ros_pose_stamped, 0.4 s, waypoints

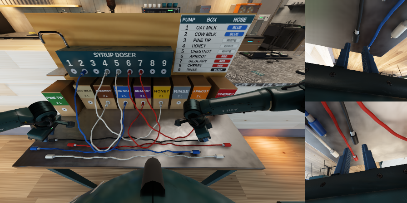R 374 -250 850, -2 -50 -86, 100 -2 -1, 26. L 370 504 852, 1 51 -86, -100 2 0, 26. Base. Head 0 41. Camera 114 0 1303, 75 0 -66, 0 -100 0
right_pose: {position: {x: 0.3738, y: -0.2503, z: 0.8504}, orientation: {x: 0.689, y: 0.676, z: -0.189, w: 0.180}}
right_gripper: {position: 0.0262}
left_pose: {position: {x: 0.3702, y: 0.5039, z: 0.8522}, orientation: {x: -0.675, y: 0.689, z: 0.184, w: 0.190}}
left_gripper: {position: 0.0263}
base: {forward: 0.0000, left: 0.0000, turn_left: 0.000}
head: {pan: 0.001, tilt: 0.721}

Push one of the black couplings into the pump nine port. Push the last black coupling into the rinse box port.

right_pose: {position: {x: 0.3748, y: -0.2491, z: 0.8450}, orientation: {x: 0.689, y: 0.676, z: -0.187, w: 0.179}}
left_pose: {position: {x: 0.3711, y: 0.5040, z: 0.8480}, orientation: {x: -0.679, y: 0.685, z: 0.184, w: 0.190}}
base: {forward: -0.0001, left: 0.0004, turn_left: 0.000}
